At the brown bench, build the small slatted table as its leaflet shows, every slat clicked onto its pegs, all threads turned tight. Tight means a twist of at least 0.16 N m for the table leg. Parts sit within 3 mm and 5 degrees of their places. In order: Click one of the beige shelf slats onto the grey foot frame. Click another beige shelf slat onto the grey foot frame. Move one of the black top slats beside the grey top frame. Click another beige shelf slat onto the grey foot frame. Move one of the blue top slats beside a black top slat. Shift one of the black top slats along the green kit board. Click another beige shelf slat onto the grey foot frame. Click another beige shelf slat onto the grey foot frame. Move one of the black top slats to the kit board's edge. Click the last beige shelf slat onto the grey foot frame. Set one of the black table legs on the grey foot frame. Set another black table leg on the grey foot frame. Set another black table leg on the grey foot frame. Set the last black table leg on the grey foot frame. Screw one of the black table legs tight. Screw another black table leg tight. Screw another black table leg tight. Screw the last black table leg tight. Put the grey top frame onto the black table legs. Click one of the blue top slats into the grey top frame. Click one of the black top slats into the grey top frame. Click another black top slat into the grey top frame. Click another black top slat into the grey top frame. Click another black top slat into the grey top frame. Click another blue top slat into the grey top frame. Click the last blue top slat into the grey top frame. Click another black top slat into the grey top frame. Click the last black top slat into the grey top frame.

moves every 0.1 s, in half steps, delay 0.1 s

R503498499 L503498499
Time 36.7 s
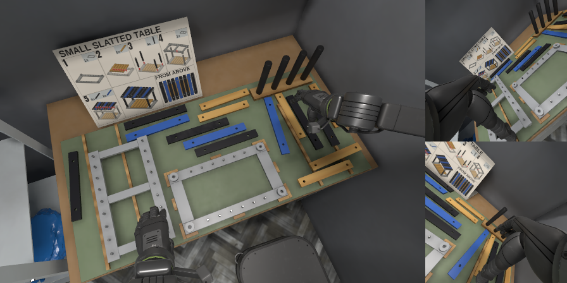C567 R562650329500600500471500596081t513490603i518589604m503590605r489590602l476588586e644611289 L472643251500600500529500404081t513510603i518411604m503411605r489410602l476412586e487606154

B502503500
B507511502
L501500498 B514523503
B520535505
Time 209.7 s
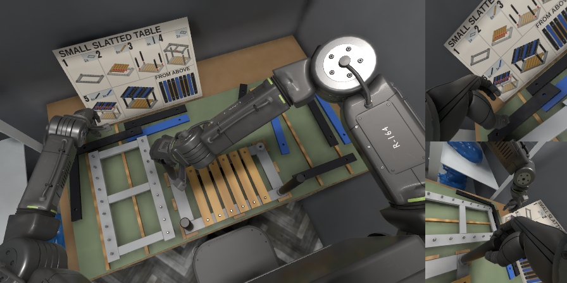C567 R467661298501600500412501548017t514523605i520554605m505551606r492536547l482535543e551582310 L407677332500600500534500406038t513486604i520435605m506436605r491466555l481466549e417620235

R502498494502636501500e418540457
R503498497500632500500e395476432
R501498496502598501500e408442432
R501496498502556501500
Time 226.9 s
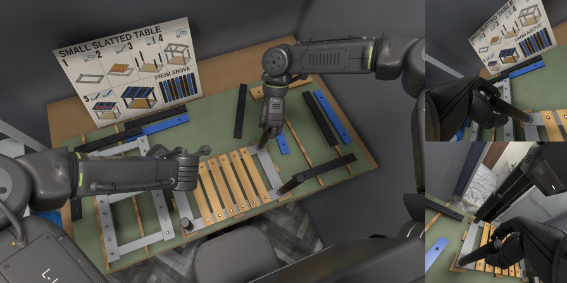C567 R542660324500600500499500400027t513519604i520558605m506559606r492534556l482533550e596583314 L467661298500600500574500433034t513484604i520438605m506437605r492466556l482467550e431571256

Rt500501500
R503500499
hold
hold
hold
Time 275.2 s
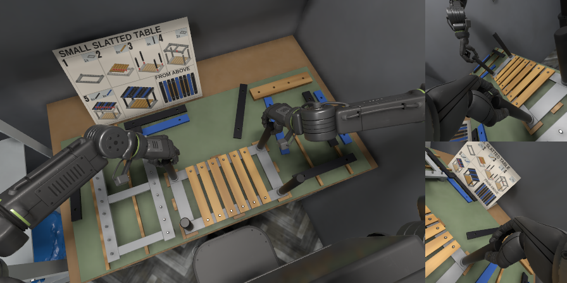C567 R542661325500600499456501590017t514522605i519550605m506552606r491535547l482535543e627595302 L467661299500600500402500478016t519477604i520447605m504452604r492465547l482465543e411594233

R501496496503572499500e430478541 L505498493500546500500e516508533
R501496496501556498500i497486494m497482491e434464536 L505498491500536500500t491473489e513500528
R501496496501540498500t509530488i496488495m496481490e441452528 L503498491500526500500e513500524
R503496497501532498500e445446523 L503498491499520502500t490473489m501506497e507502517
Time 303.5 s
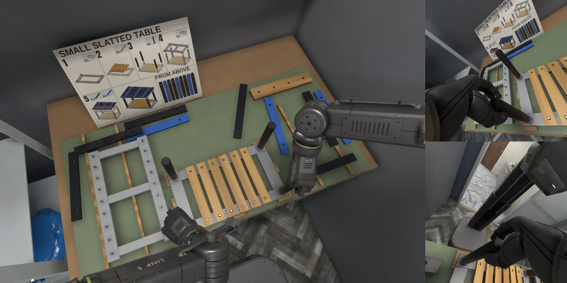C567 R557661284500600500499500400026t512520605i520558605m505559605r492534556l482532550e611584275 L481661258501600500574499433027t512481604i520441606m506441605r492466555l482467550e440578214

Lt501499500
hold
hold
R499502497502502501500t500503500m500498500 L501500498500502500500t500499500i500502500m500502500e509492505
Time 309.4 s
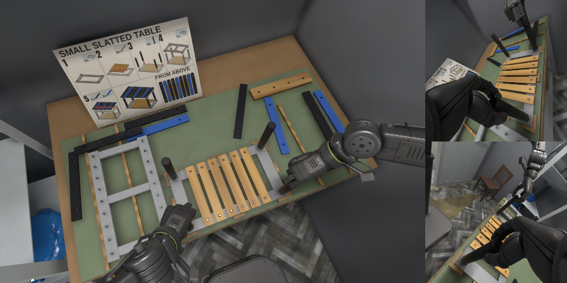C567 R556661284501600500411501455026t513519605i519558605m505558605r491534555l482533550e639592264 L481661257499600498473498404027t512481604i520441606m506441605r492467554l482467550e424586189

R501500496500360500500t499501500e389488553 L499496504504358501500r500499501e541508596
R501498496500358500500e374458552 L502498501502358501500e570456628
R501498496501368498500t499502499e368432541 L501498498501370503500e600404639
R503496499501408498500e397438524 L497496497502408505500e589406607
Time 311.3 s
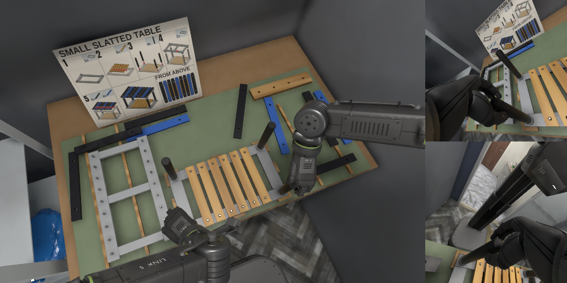C567 R557661284500600500500500400026t513520604i520558605m505558605r491534555l482533550e611584275 L481661258499600500574500433027t513480605i520441606m506441605r492466555l482467550e440578214

R500500496500504500500t500499501m500495500 L501502498501504498500i500506500e504488501
R500500496500506500500i500495500m500495500 L501502498501506498500i500507500m500505500e509482503
R501500496i500495500m500495500 Li500506500m500505500e508480503
R501500496500506500500i499500500m500494500 L499500497500506500500i499502499m500505500
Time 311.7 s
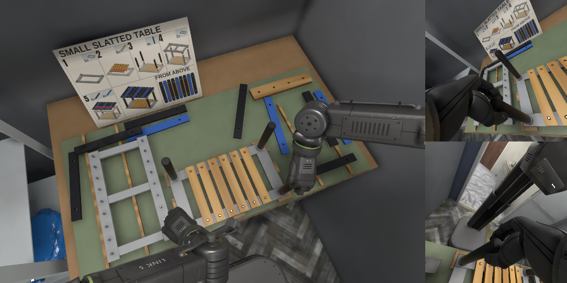C567 R556661284500600500498500400022t513519605i520554605m505553606r491534555l482533550e611584275 L481661258500600500573500431021t513481605i521448606m506447605r492466555l482467550e441576214

R501500498500506500500t500504499i499499499m500499499 L499500497500506500500t500493498i499504498m500501499
R501500498500534500500t501513497i499495498m500496497r500500499l501500499 L501500498500534500500t501485496i498508497m499504497r500500498l500500499
R500500500500574500500t501519495i499491498m499493496r500500497l501500498 L503500497500574500500t502478493i498512496m499508496l501500498e450508443
R499500497500612500500t502516496i499492498e591518474 L503498497500612500500t502477493i498512496m499509496r500500497e419536402
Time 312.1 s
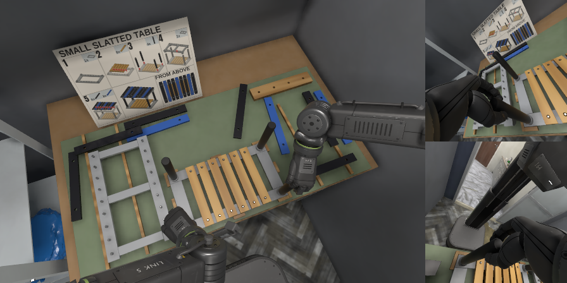C567 R557661284500600500488500401019t512521604i520553605m506552605r491534555l482533549e612584275 L481661258500600500565500424019t513480604i520449605m505448605r492466554l482467549e441574214

R499498497500632500500t503516496r500500498l501500498e610524462 L503498497500634500500l501500498e410560380
R499498497500640500500t503518495i498491497m500491496r500500498l501500498e615528453 L501498496503640499500i498512496r500500498l500500498e420570375
R500498500500642500500t503520494i498491497r500500498 L501498496503642499500t501479493r500500498l500500498e442548396
R500498500499630502500t504521493i498490496m500491496r500500498l500500498e586502451 L501498496504630500500r500500498l500500498
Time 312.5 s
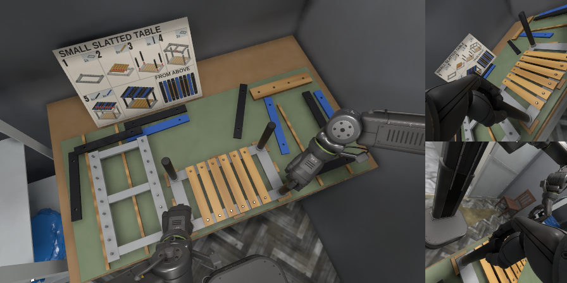C567 R556661284501600500425501434018t511521604i520552605m505551605r492533552l483533547e628587270 L481661258500600498498498400017t513478604i521449606m505448605r492466552l483467547e428581197

R501498498501610503500r500500498l500500498e563500461 L501498496505612498500e502466488
R501498498501592503500r500500498e546502468 L499498497503592497500t501480494i497513495m500510496r500500498l500500498e511458510
R501498498501584503500 L497498501503582499500e506494513
R500498496499588502500e527502480 L499498502503586499500e494550504
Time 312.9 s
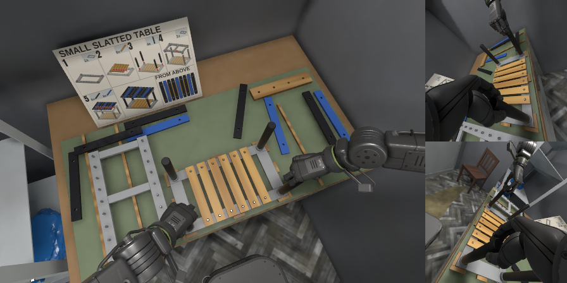C567 R556661285501600500400501491018t512522604i520552605m505551605r492533549l482533545e640587262 L482661258499600499439499421017t512478604i521449606m504447605r492466549l482467544e426580191

R498498495500594500500t503520494r500501499l500501499e526530482 L500498500503594499500r499499499l500499499
R498500495500606500500 L499498497501606496500
R499500497502620501500 L500496496501620496500
R500498500504632501500 L500496496500632496500
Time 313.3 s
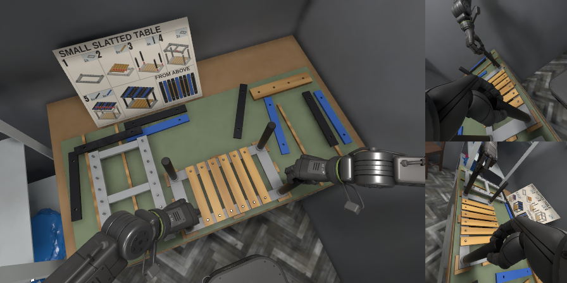C567 R556662285502600499410502544017t510522604i520552605m505553605r492534549l482534544e645590259 L482661258498600500407498463017t514478604i521449606m505448605r491466548l482466543e425588192

R500498500504640501500t507519494m499488495r500501499l500501499 L500498496499640497500r500499499l500499499e545524593
R500498500504640501500e422520555 L501498496499640497500e558502602
R498498495501634503500 L501498498501634498500
R498498495502622501500e357414569 L499496497501622498500e573456597
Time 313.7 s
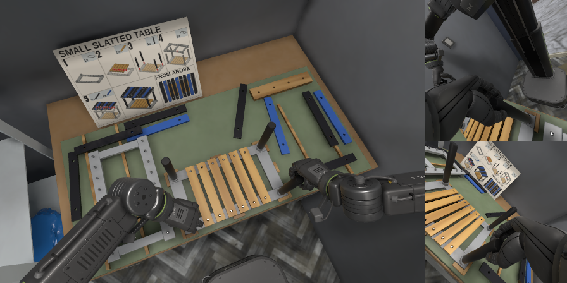C567 R557662285501600499467501594017t512522604i520552605m505551605r492535548l482535543e640596263 L482661257500600500408500539017t513478604i521449606m505448605r491465547l482465543e431593204

R499496497503588499500m500490496r499501499l500501500e361378553 L499496497500588500500
R501496498t504520494i499490497
R501496498503520497500 Lt498479493r500499500
hold
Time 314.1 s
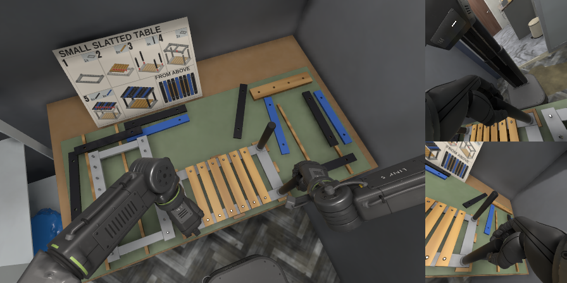C567 R557661285499600499513501599017t510522604i520552605m504552605r491536547l482535543e620582272 L481661257500600501435500576017t514478605i521449606m505448605r491465547l482465543e440588216

hold
hold
R499496497501498498500t502512497i499494498m500494497e491492501 L501496498500498500500t499489497i498507498m500505498
R498494499501494498500t500501500i500499500m500499500e492486499 L501494498498494499500t500499500i500501500m500501500
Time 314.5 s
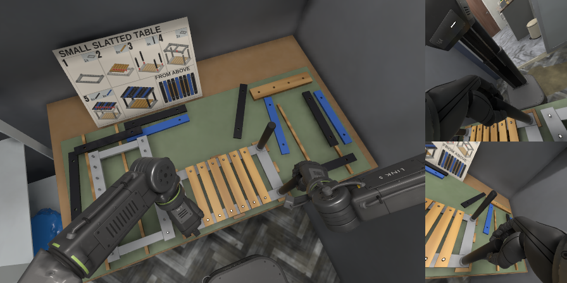C567 R557661285500600500514500599017t510522604i521552605m505552605r491536547l481536543e619580272 L481661257500600500436500577017t513478604i521449606m505448605r492464547l482465542e440587216

R498494499503492499500t500499500i500501500m500501500e496486499 L501494498498492499500t500501500i500499500m500499500
R499494497502484501500t500499500i500502500m500502500 L501496498500484500500t500501500i500499500m500499500e497496497
R499496497500448500500t500499500i500503500m500502500 L501496498500450500500t500502499i500498499m500498499
R499500497498408499500t501499500i500503500m500503500e593522466 L503498499499410502500i500498499m500498499
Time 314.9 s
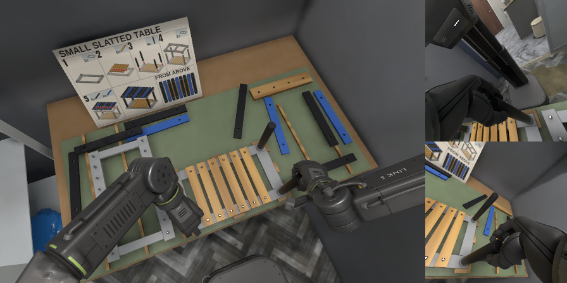C567 R556661285500600501508499600022t510519605i521554605m505554606r491536547l481536543e618578272 L481661257500600500431500573022t513480605i521446606m505445606r492464547l482465542e440587216

R500500496498376499500t501498500i500503500e628550447 L503498499499376502500t500503500i500497500m500497500
R501500496500364500500t500498499e635568434 L503498499500364500500t500501500e434506406
R503498497501360503500t500499500i500502500m500502500r500499501l500499501e608562437 L503498499501360498500i500498500r500501501l500500501
R503498497501364503500t501502500r501498503l501498504e567530456 L500498500503364499500t500499500i499497500r500502503l500501503e454496411
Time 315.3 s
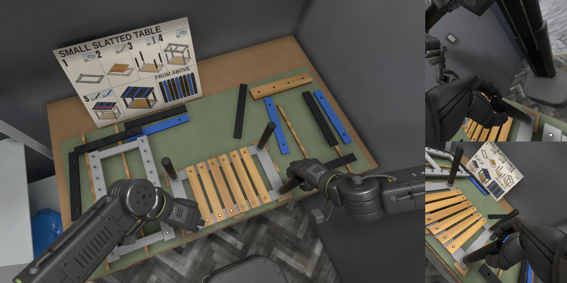C567 R556661285502600499444502583027t510517604i521557605m505557606r491536547l481535543e635584265 L482661258499600499401499514027t513482604i521443606m505442605r492464547l482465542e432586205

R501496498500378504500t502502500r500499505l500499503 L498498499503378499500t500498500r500502503l501502503e471484434
R499494502500394504500t502502500i499501500l501499504e499482497 L498498499503394499500i499499500m501499500r500501505l500501503
R498494506500408504500r500500502l500499503e493500506 L500498500501408498500e501444481
R499496504501416503500m501500499r500500502l501499503e493528508 L501498498501416498500r500501503l500500501e510442497
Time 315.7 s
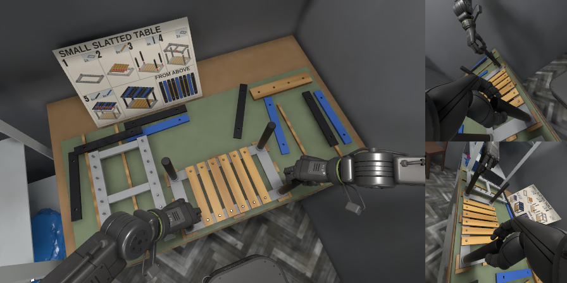C567 R556661284502600499404502529027t512519604i520558605m505558606r491534552l482533547e643586260 L481661258499600500414499448027t513480604i520441606m505442605r492466552l482467546e426583193

R500498500501420503500 L506498496499420497500r500500502l500500501e502480494
R500498496499420502500t500501500r500500502 L506498496501424498500e484534475
R498498493499420502500r500500502l500500501 L503498499501420498500l500500501
R498496495499404502500 L495498502502402501500r500500501l501500501
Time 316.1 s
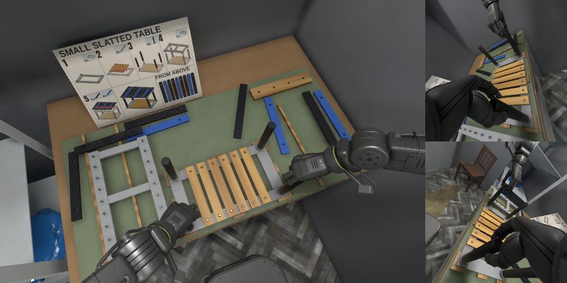C567 R557661285501600500401502483026t513520604i520559605m506558605r492534554l482533549e642590262 L482661258500600498445498416027t513480604i520441606m506441605r492466554l481467547e426579191

R498498495499384502500 L492496504504382501500l501501503
R499498496499368502500e411512551 L495496502504366501500e514546548
R501500496497360501500e393494554 L499496504504360501500e537520586
R501500496498358499500e377464551 L500498500502358501500e566470622
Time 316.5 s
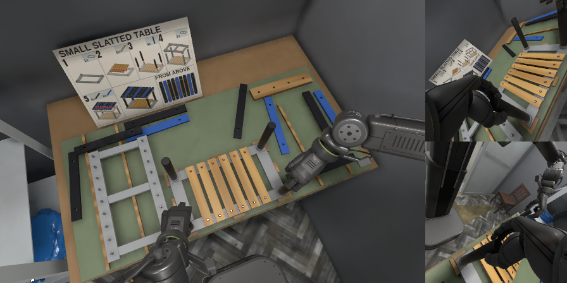C567 R556661284500600501431501427027t513519605i520559605m506558605r492534555l482533550e633594267 L481661258500600498508498400027t513480604i520441606m506441605r492467555l482468550e425590191

R501498496499362497500e365436544 L501498498501364503500e601414643
R501496498501398498500e390436528 L497496497502398505500e592406615
Rt499502500
L495496496500476504500
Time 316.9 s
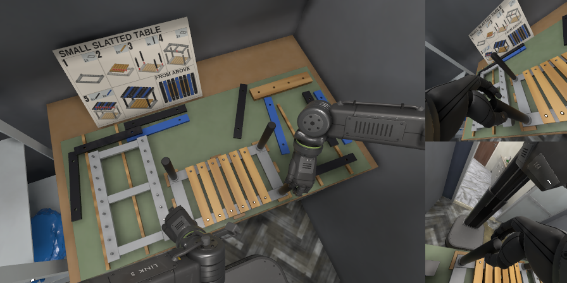C567 R556661284500600500495500400027t513519604i520559605m506558605r492534555l482533550e614586275 L481661258501600500570499429027t513481604i520441606m506441605r492467555l482468550e437581211

hold
Rt501500500
Lt500499500
R503500499t501501500i500495500m500496500 Lt500500501i500506500m500505500e505494504
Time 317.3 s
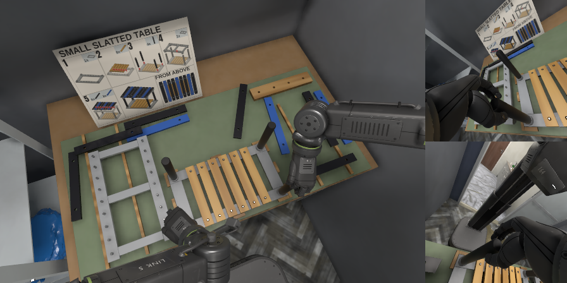C567 R556661284500600500499500400027t512519605i520559605m506558605r492534555l482533550e611584275 L481661258500600500574500433027t513481604i520441606m506441605r492467555l482468550e440578214

R503500497500502500500t500501500 L500502496498504499500t500499500
R506502496500504500500i500495500m500496500 L500504496t500499500i500507500m500505500e506484502
R503502497500506500500i500495500m500495500 L500502496500506500500i500507500m500505500e509480503
R501500496500506500500i500495500 L499500497500506500500i500502500m500505500e511480504
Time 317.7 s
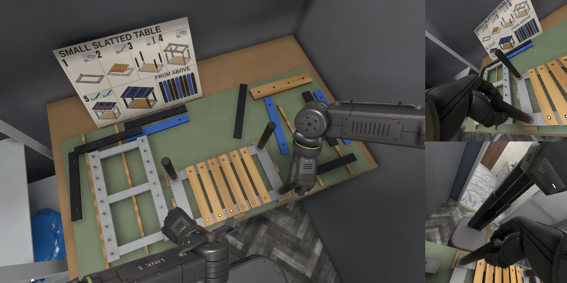C567 R557661284500600500498500400022t512519605i520554605m506554605r492534555l482533550e611584275 L481661258500600499573499432022t513481605i520447606m506447605r492467555l482468550e440577214

R501498498500506500500t500503500i500499500m499500500 L501500498500506500500i499501499m500506500
R501500498502526501500t501511498i499497499m499497499l500500499 L501500498500526500500t500491498i498507498m499503498l500500499
R501500498502566501500t502519495i499493497m499494497r500500498l501500498e545498489 L503500499500566500500t501484496i498510497m499505497r500500498l500500498e460508453
R499500497502604501500t503523493i498490496m500490496e583514477 L503500497500606500500t502477493i498513495m499508495l501500498e424534410
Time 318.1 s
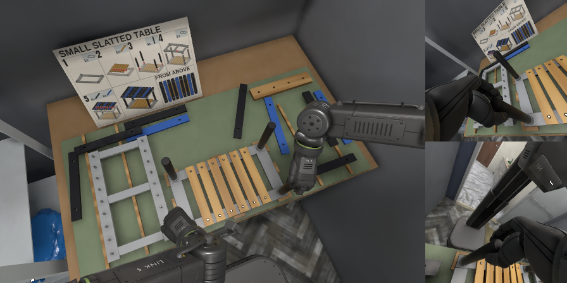C567 R557661284500600500490500401019t512521605i520553606m505553605r492534555l482533550e612584275 L481661258500600499567499426019t513481605i520449606m505449605r492467555l482468550e441574214

R499498497500630500500t503521493i498489496r500500498l501500498e609530463 L504498495501630498500t501483496i499510497m500506498r500500497l501500498e408562379
R499498497500638500500t504522493i498488496m500489496r500500498l501500498 L502498494501638498500t501482495i498511496m500506497l501500498e416570373
R500498500499642502500r500500498e606518449 L502498494501642498500t502481495i497512496m500508497r500500498l500500498e438558390
R501498498501634503500r500500498l500500498 L502500494503634499500t502480494i497514495m500510495r500500498l500500498
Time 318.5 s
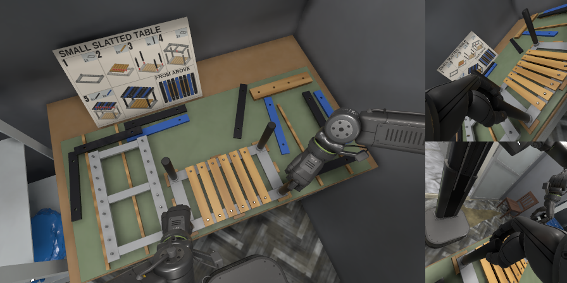C567 R557661284502600501427502431018t511522605i520552605m505552605r492534552l483533547e628587270 L481661258500600498502498400018t512479604i521449606m505448605r492467552l483468547e429581198

R503498499501618503500e569504457 L502498494503618497500r500500498l500500498e497476480
R503498499501600503500r500500498l500500498e551502465 L499498496503600497500m500511495r500500498e506466502
R503498499501592503500 L498498499501590498500r500500498l500499498e502502507
R501500496501594503500m499489495r500500498l500501498e530508477 L500498500501592498500e494552504
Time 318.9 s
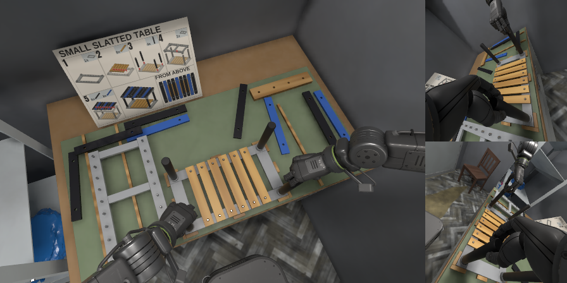C567 R557661285502600500400502491017t512523604i520552605m505553605r492534550l482533545e640587262 L481661258499600499439498421017t512478604i521448606m505447605r492467550l482467545e425581190

R500500496499600502500e531538479 L501498498501600498500
R501500498500610500500 L500498496500612496500i496515494r500499499l500499499
R502500501502624501500t504520493r500501499l500501499 L500498494500624496500
R502498501504636501500 L500498494500634496500
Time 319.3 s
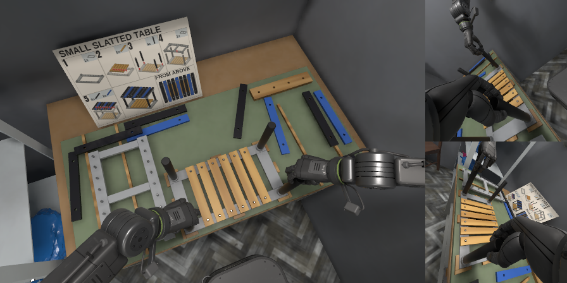C567 R557661285502600499411502546017t511523604i520553606m504553606r492534548l482534543e645591259 L481661258498600499406498466018t513478604i521448606m505448605r492466548l482466543e425589192

R502498501506642502500e447532540 L500498494500640496500e549524593
R500498500504638501500e419514558 L500498494499638497500i497516494r499499499l500499500e556500602
R497498497502628501500i498486495r499501499l500501500 L498498495498630499500
R499498497503614499500e350388571 L498498495498614499500e573454593
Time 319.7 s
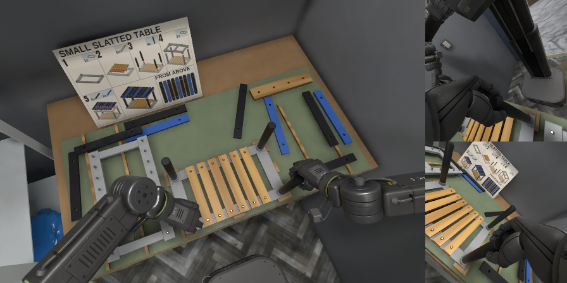C567 R557661285500600499469501595017t512523604i520553606m504552605r492535548l482535543e639596263 L482661258500600501409500542017t512478604i521448606m505448605r492465547l482465543e431594205

R503496499503580497500e371380551 L497498497498578499500e560450569
R504496499506546496500 L497496497498542499500r500499499
hold
hold
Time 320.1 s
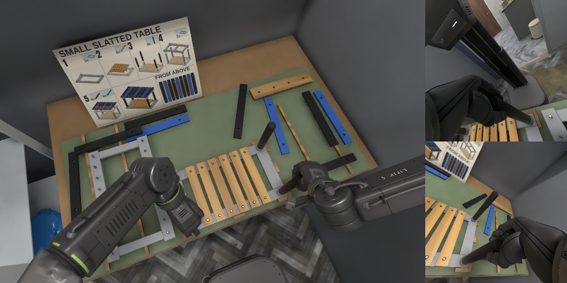C567 R557661285500600500513500599017t511522604i521552605m504552605r491535547l481535543e621582272 L482661257500600499435501576017t512478604i521449606m505448605r491465547l482465543e440587216

hold
hold
R501496498498496499500t502511497i498494498m500495498e501488498 L499496497502496501500t501490498i499507498m500505498
R501494498498494499500t499500500i499500500m500501500e499482497 L499494497502494501500t500499500i500501500m500501500
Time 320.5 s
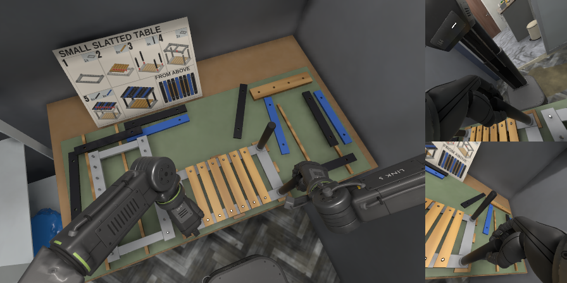C567 R557661285500600501514499599017t512522604i521552605m504552605r491535547l481535543e619581272 L482661257500600499436501577018t512479604i521449606m505448605r491464547l482465543e441587217

R501494498498492499500t500499500i500501500e503482497 L499494497500492500500t500501500i500499500m500499500
R499494497500484500500t500499500i500501500m500502500e510488495 L499496497500484500500t500501500i499499500m500499500
R499498497500450500500t500499500i500502500m500502500 L501496498500448500500t500502499i499498499m500499499
R497498497499408502500t500498500i500503500m500503500e590524465 L503498499499408502500t500503499i500498499m500498499
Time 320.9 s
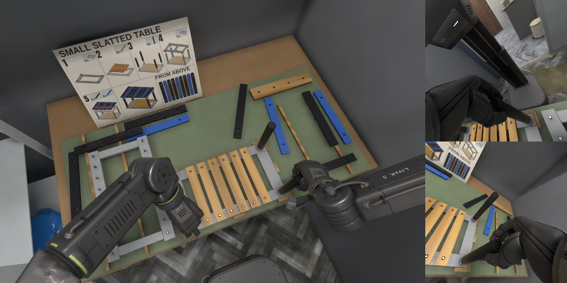C567 R557661285500600500507500600022t512519605i521554606m504554605r491535547l481535543e619578272 L481661257500600499432501573022t511480605i521446606m505445606r491464547l482465543e440586216

R500498496499378502500t500497500m500503500e629552445 L503498499499376502500t500503500i500496499m500497499e440506420
R500498494499364502500e632568436 L503498499500362500500t500501501e435512404
R503498497501360503500t500501500i500503500m500502500r500500502l501498502e608560437 L503498499502360501500t500499500i500499500
R503498499501362503500r500499503l500499502e565532456 L500498500503362499500t501498500i500497500m500498500r500500503l501502502e455488413
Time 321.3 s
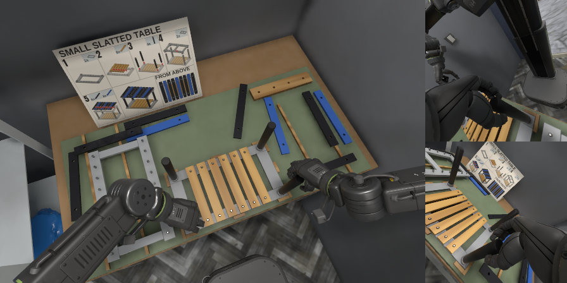C567 R556661284502600498444503583027t512517605i521557606m504557605r491535547l482535543e636584265 L481661258499600499401499515028t511483604i521443605m505442605r491464547l482465543e432587205

R500496500500374504500 L500498500501374498500t501498500i500498500m500499500r500501503l500501502e466486426
R499496502502390505500l500500501e501488498 L500498500501388498500i499499500r500502506l500501504e478482445
R497494503502402505500t500501500m501500500r500500502l500500501e493508506 L500498500501400498500t501499500r500500504e493470472
R497496501500408504500 L503496499503406499500r500500503e494480476
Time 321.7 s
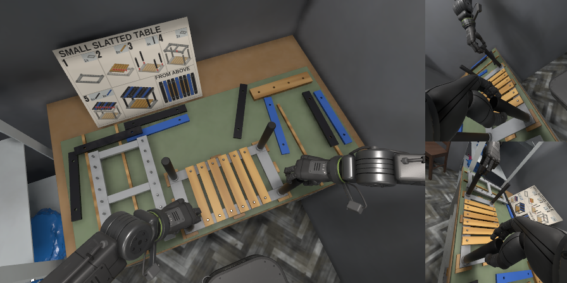C567 R557661284502600499404502527027t512519605i521559606m504558605r491534550l481534545e644586260 L481661258498600499415498447027t512481604i520441605m505441605r491466552l482466546e426585193

R499498497499408504500i499499500l500500501 L506496496501410498500r500500502l500500501e487518472
R500498496499406504500r500500502l501498503 L505496498503408499500r500501502l500500501e483556470
R498498493499394502500t501501500 L498498499502394501500r500500502l500500501
R498498493499380502500r500500502l501499503 L495498502504378501500l500500501
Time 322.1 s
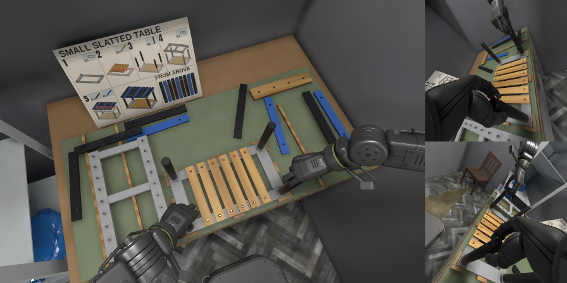C567 R557661285501600500403501475026t512519605i520558606m505558605r491534552l482533547e641590262 L482661257499600497453497412027t513480604i520441605m505441605r492466554l481466548e424585188

R499498496499366502500r500500502e411518551 L494496504504364501500r500500501e517540553
R501498496499360502500e398504552 L497496503504358501500l501500501e533520585
R501498496499360502500e381474550 L501496503504360501500
R501498496498364499500t499500500r500499501e365436544 L503498499501364503500e599400649
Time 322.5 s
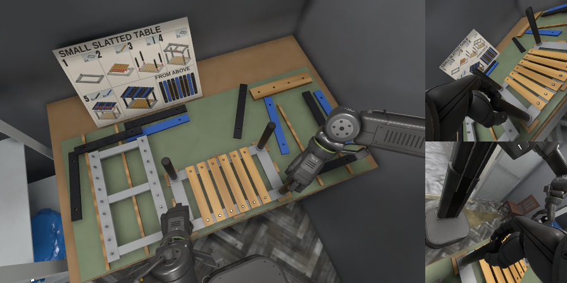C567 R557661284500600500446500416026t513520605i520558606m505558605r491534555l482533549e629594269 L481661258501600498526498403027t513480604i520441605m505441605r492466556l482466549e425593193

R501496498500394500500e383428529 L499498497503394503500l500501501e599376630
R503496499501438498500 L491494497502434507500
Rt499502499 L489494496
hold
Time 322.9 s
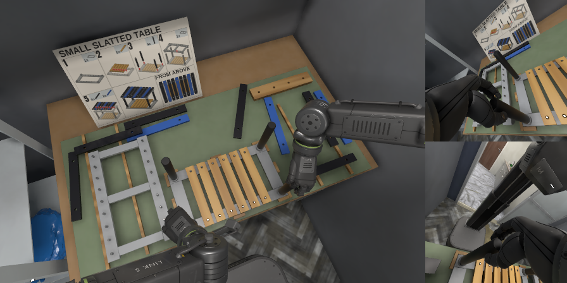C567 R557661284500600499498499400026t512519605i520558606m505558605r491533555l482533550e612584275 L481661258501600500573499432027t513481604i520441605m505441605r492466556l482467550e438579213

R501498496501498498500t500501500 Lt500499500
hold
hold
R501500498502502501500t501501500i500495500m500496500 L501502498500502500500t499500500i500504500m500504500e507492505
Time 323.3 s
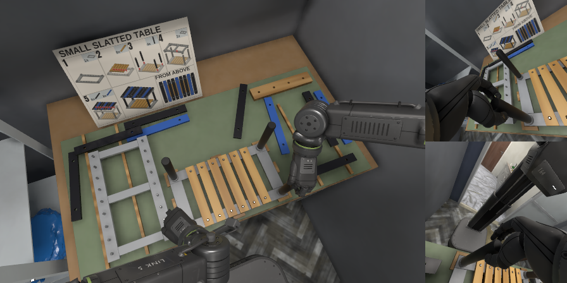C567 R557661284500600499500499400027t512519605i520558606m505558605r491533556l482533550e610584275 L481661258500600499574500433027t513481604i520441605m505441605r492466556l482467550e440578214

R499500497502504501500i500494500m500495500 L503502499500504500500i500505500m500505500e509486505
R499500497502506501500i500494500m500495500 L503502499500506500500i500505500m500505500e511482506
R499500497500506500500i500494500m500495500 L501500498500506500500i500505500m500505500e509482503
R501500498500506500500i500499500m500495500 L501500498500506500500t501500500i500505500m500505500e506486502
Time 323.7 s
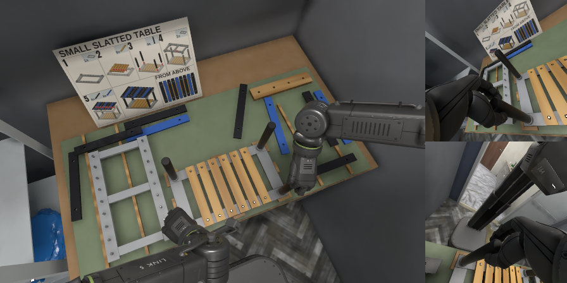C567 R557661284500600500498500400022t513519605i520553606m505553606r491533556l482533550e611584275 L481661258500600499573500431022t512481604i520446605m505446605r492466556l482467550e441576214

R501500498500512500500t500503499i500497499m500499499 L501498498500512500500t501498500i500501500m500501500e500490496
R501500498502548501500t501511498i499494498m500496498r500500499e531496492 L501500498500548500500t501490498i499504498m500503498r500500499l500500499
R499500497502590501500t501518495i498490496m500493496r500500497l500500498e571514481 L503500497501590498500t501482495i499507497m500506496r500500497l501500498e434522425
R499500497500624500500t502519495i498489496m499492496l501500498e605530468 L505500498501624498500t501478494i499510497m500509496e410552390
